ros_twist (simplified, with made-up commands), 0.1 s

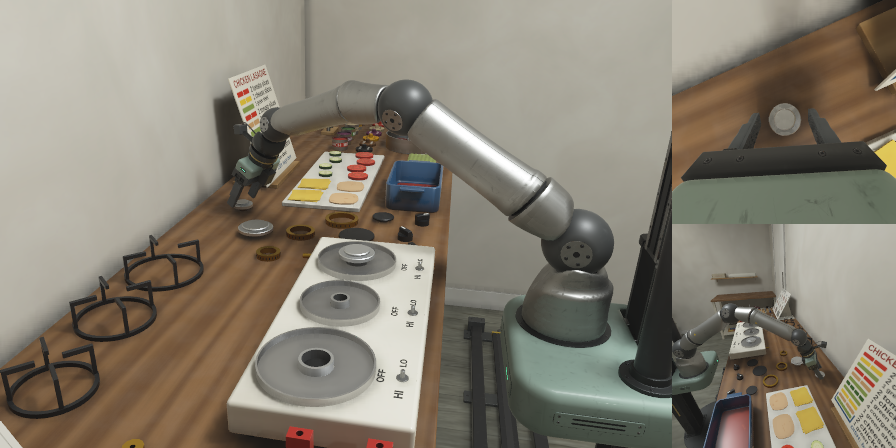R 758 -297 36, 47 -18 -87, -34 -94 0, 68. Base. Camera 277 986 518, 17 -91 -38, -98 -19 1

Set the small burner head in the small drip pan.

twist: {linear: {x: 0.002, y: 0.001, z: -0.052}, angular: {x: 0.00, y: 0.00, z: 0.00}}
gripper: {position: 0.068}
cmd_vel: {linear: {x: 0.000, y: 0.000}, angular: {z: 0.00}}
